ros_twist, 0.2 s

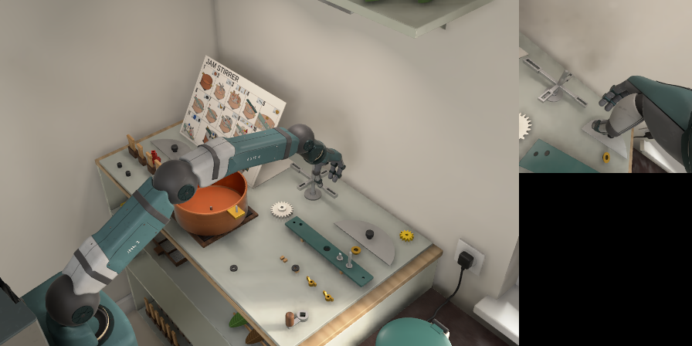R 806 -113 177, 0 0 -100, 99 -17 0, 31, tips 15 24 124, 24 70 125, 6 70 125. Base. Camera -218 -889 1270, 54 55 -64, 69 -72 -4

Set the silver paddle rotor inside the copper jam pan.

twist: {linear: {x: 0.000, y: 0.000, z: 0.000}, angular: {x: 0.00, y: 0.00, z: 0.00}}
gripper: {position: 0.031}
thumb: {thumb_x: 0.000, thumb_y: 0.000, thumb_z: 0.000}
index: {index_x: 0.000, index_y: 0.000, index_z: 0.000}
middle: {middle_x: 0.000, middle_y: 0.000, middle_z: 0.000}
cmd_vel: {linear: {x: 0.000, y: 0.000}, angular: {z: 0.00}}
